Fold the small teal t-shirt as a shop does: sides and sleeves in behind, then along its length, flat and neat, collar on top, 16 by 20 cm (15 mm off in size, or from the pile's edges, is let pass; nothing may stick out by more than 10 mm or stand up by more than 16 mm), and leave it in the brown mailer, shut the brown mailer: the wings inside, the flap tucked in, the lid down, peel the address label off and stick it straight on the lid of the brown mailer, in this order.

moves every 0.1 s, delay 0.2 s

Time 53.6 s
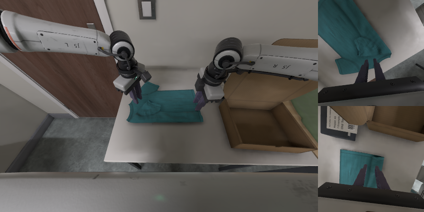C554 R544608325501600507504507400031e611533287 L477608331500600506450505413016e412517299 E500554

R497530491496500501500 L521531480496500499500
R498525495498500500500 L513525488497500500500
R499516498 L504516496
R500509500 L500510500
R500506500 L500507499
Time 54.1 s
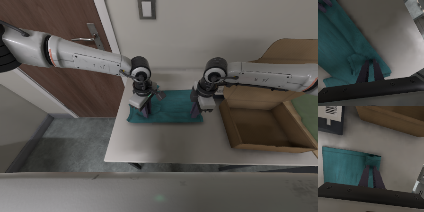C554 R543621321500600500504500400014e609539289 L486621322500600500451500413016e419524303 E500554

R500504499 L500503499500500500497
R500502497e500498500 L499501497
R499501492e502496499 L498501493
R499501488 L498501489500501500500
R498501483 L497501486
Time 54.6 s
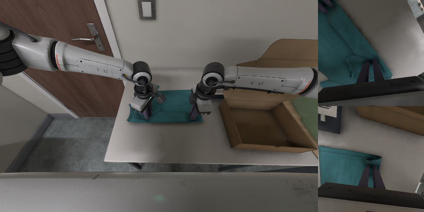C554 R543622320500600501504501400014e609539289 L485622321500600500451500413013e419525303 E500554

R497501480499501500500 L497501483500501500500e495494498
R497502478 L497501480
R497502477500501500500 L496501478499501500500
R497501476 L496501478
R497501476499501500500 L496501479500501500500
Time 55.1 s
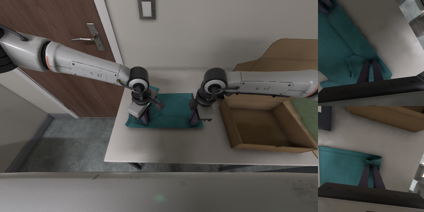C554 R541622311500600501503501400014e611539287 L484622313500600500450500414013e417523302 E500554

R497501478499501500500 L496501481
R498501480499501500500 L497501483499501500500
R498501484 L498501486
R499501488 L498501489
R499501491 L498501492
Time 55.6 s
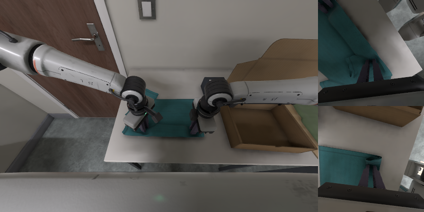C554 R540622300500600500502500400014e612540286 L483622303501600500448500414013e415522301 E500554

R500501494500501500500 L499501495
R500501497
L499501499500501500500
L499501499
hold
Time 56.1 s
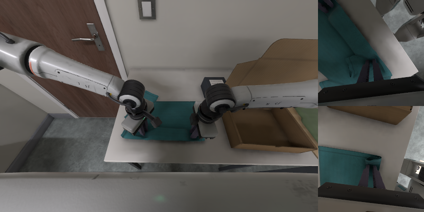C554 R539622297500600501501501400014e613540286 L482622300500600500448500414013e414522301 E500554

R500500499 L500500499
R500495499 L500494499
R500487501499500500508 L500487502500500501509
R501478512 L501478514
R503473524500499500510 L502473527500500500511e498485496
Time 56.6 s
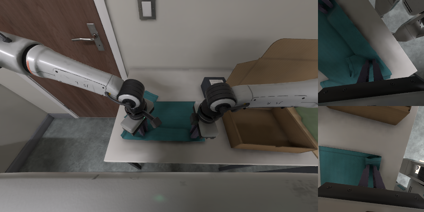C554 R539619297500600500501500400014e613539285 L482620300500600500448500415013e414520300 E500554

R504479533 L503478537
R505487537500500500503 L503487543
R505491540 L503492546
R505493540e491493508 L503493546e504503502
R505497538 L503496545e515505506
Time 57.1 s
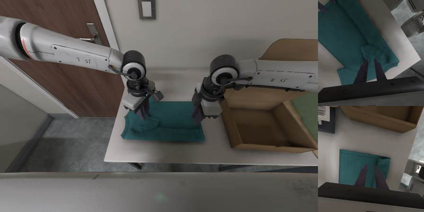C554 R541610314500600500501500400026e611534287 L483610320500600500448500415024e415517300 E500554

R506501536 L504500546500499500503
R506504534 L504503546
R505504533 L503505545501500500500
R504505530 L502506541
R503506525 L502506535
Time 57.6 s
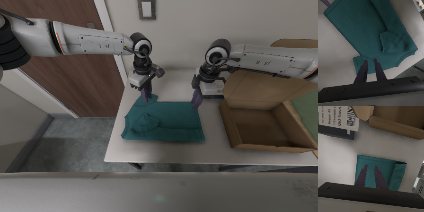C554 R544610334500600499501499400026e606534291 L485610345500600499448499415024e425523304 E500554

R502505516 L501505522
R501502507 L500503510
hold
R500500500 L501500501
hold
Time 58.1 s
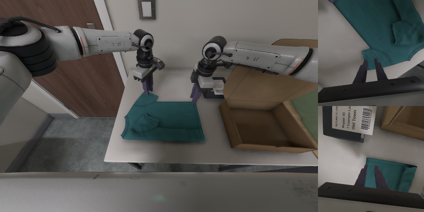C554 R545612341500600500501500400026e603535294 L486612355500600499448500415027e432527306 E500554

hold
hold
R503509502500501499500 L499509511500502500500
R506518504500502499500 L498518520500503500500
R505522504 L499522515
R502519502 L500519505
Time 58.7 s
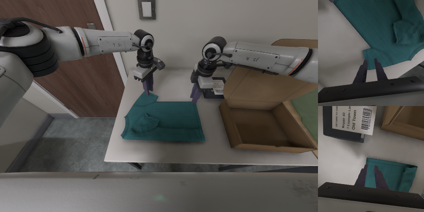C554 R546614342500600500500500400026e602537294 L486614358500600500446500416027e436531306 E500554

R500513500 L500514500
R500509500 L500509500
R500507500 L500506501
R500505500 L500505500
R500502500500500500497 L500503500500501500497
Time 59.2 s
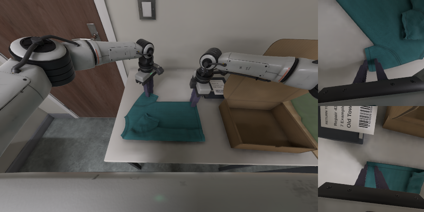C554 R547623343500600500500500400026e602540294 L485623361500600500446500416027e438536306 E500554

R500502500
L500502500500500500500
R500502500500500500508
hold
hold
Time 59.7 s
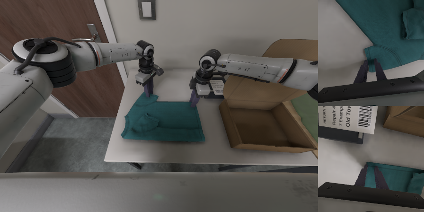C554 R547623343500600500500500400023e602540294 L486623361500600500445500416024e438536306 E500554

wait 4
R500502499500500500496 L499502499500500500496
R500502498500500500490 L498502498500500500490
R500502497500500500490 L498502498499500500490
R500502497 L498502498
R500502497500500500497 L499502497
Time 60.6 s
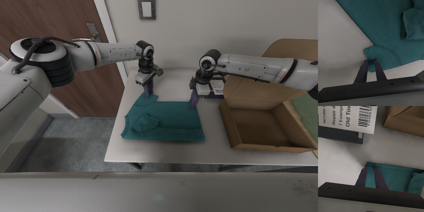C554 R547623342500600500500500400015e602540294 L485623361500600500445501416024e437536306 E500554

R500502497500500500493 L498502497500500501493
R500502496500500500494 L498502496500500501493
R501502496 L497502496
R501502496
R500502498499500500500
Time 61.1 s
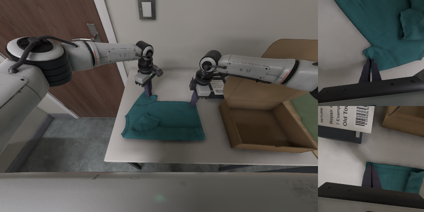C554 R547623341500600501500501400001e603540293 L484623359500600500445500416006e435535306 E500554

hold
hold
hold
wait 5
R500498499
R500494499500500500537
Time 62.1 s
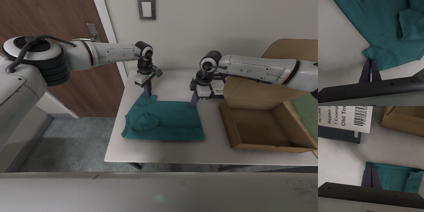C554 R547623341500600500500500400001e603540293 L484623359500600500445500416006e435535306 E500554

R500492501
R500493503
R501497503
hold
hold
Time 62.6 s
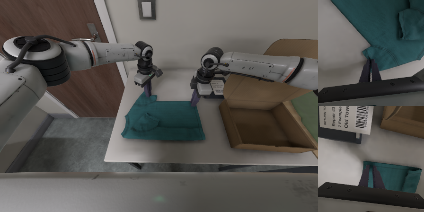C554 R547620341500600500500500400035e603539293 L484623359500600500445500416006e435535306 E500554

hold
hold
R501503504
R502506507
R502507505
R501507502
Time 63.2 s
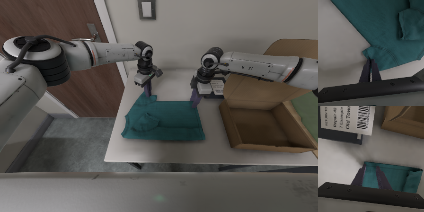C554 R548622343500600500500500400038e603539293 L484623359500600500445500416006e435535306 E500554

R500505500
R500503500
R500503500
R500503500500500500494
R500503499
R500503498500500500490
R500503497
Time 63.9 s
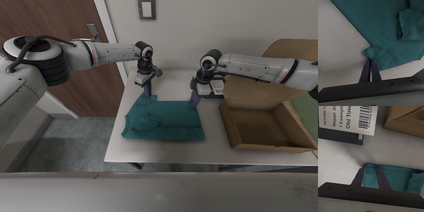C554 R548623343500600500500500400038e602540294 L484623359500600500445500416006e435535306 E500554

R500503497500500500497
R500503497
R500503497500500500496
R500503497
R501503497500500500496
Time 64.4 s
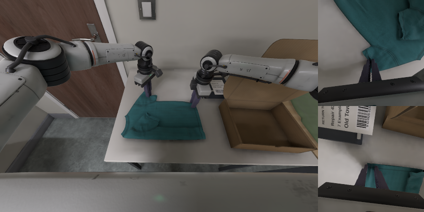C554 R548623342500600500500500400021e603540293 L484623359500600500445500416006e435535306 E500554

R501503496
R501503497499501500496
R500503497
R500503497500500500493
R500503495500500500493
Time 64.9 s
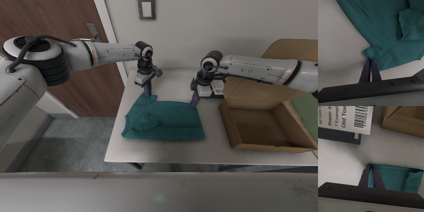C554 R548623341500600500499500400013e604540293 L484623359500600500445500416006e435535306 E500554

R500503494
hold
hold
hold
hold
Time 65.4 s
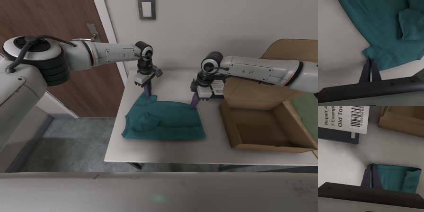C554 R547623339500600500499500400005e604540292 L484623359500600500445500416006e435535306 E500554

hold
R501502498 L500498499
R501500498 L500493498500499500500
R501498498500500500500 L500489497
R500496498501500500500 L500486496501498500500
R500494498502500500500 L500485494501496500500
R500494498503500500500 L499485492501495500500
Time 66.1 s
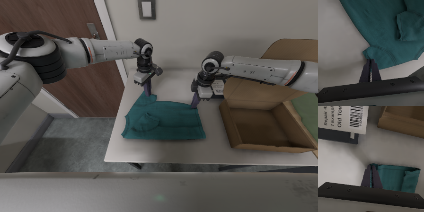C554 R548622338500600501499501400005e605540291 L484619358500600501447501415006e433532306 E500554

R500494497504500500500 L499485489501494499500
R500494496504500500500 L499485487502493499500e486482496
R500494496505500500500 L500485485503492500500
R499494495505500500500 L500486483503490500500
R500494495505500500500e508493494 L499488481503489499500
